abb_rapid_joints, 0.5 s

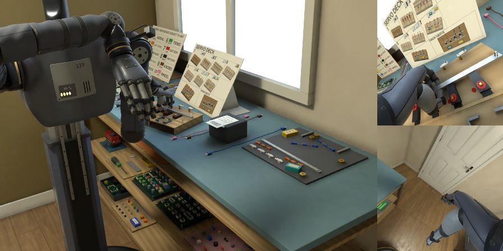R joints 113 8 -86 108 77 -96 99, 435 72 1168, 0 0 -100, 100 0 0, 96, tips 15 -12 123, 21 106 124, 4 106 125, -13 107 122, -28 104 102. L joints -10 -2 146 109 30 -81 -30, -261 506 834, -1 6 -100, 35 -94 -6, 1, tips 18 -35 106, 19 -57 107, 6 -45 65, -10 -42 57, -22 -41 52. Torso joints 728. Base. Camera 1358 -330 1544, -79 46 -40, 52 85 -5
T_ROB_R: MoveAbsJ [113.0,7.8,-86.0,108.4,77.5,-96.2,99.4], vmax, fine, tool0;
T_ROB_R: g_MoveTo 96.0;
T_ROB_R: Set_thumb [14.9,-12.0,123.1];
T_ROB_R: Set_index [21.1,105.7,124.2];
T_ROB_R: Set_middle [3.9,106.3,125.3];
T_ROB_R: Set_ring [-12.6,106.7,121.6];
T_ROB_R: Set_little [-28.2,104.4,102.2];
T_ROB_L: MoveAbsJ [-10.0,-2.2,146.4,108.7,29.6,-81.2,-29.7], vmax, fine, tool0;
T_ROB_L: g_MoveTo 1.2;
T_ROB_L: Set_thumb [17.5,-34.7,105.7];
T_ROB_L: Set_index [18.6,-57.2,107.1];
T_ROB_L: Set_middle [6.4,-44.5,64.7];
T_ROB_L: Set_ring [-10.4,-42.2,57.1];
T_ROB_L: Set_little [-21.5,-40.9,52.3];
Set_torso [728.1];
Set_base [0.0,0.0,0.0];

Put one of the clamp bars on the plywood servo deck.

T_ROB_L: MoveAbsJ [-9.8,-2.3,146.4,108.5,29.5,-80.9,-29.9], vmax, fine, tool0;
T_ROB_L: g_MoveTo 9.1;
T_ROB_L: Set_thumb [17.4,-28.9,106.7];
T_ROB_L: Set_index [17.6,-63.0,106.7];
T_ROB_L: Set_middle [6.5,-44.6,64.7];
T_ROB_L: Set_ring [-10.6,-42.4,56.7];
T_ROB_L: Set_little [-20.6,-40.0,53.2];
Set_base [0.1,0.0,0.0];
